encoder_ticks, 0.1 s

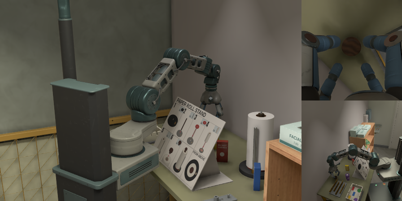R joints -12 17 50 68 0 63 -80, 712 -6 80, -1 0 -100, 26 97 0, 62, tips 0 -41 157, 41 0 157, 0 41 157, -41 0 157. Torso joints 589. Base. Camera -1121 -1092 808, 75 60 -28, 62 -78 -3
1912,2237,2616,2819,2052,2764,1138,62,0,-41,157,41,0,157,0,41,157,-41,0,157,589,0,0,2048

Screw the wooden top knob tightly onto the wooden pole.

1912,2236,2618,2817,2047,2759,1131,62,0,-41,158,41,0,158,0,41,157,-41,0,158,589,0,0,2048
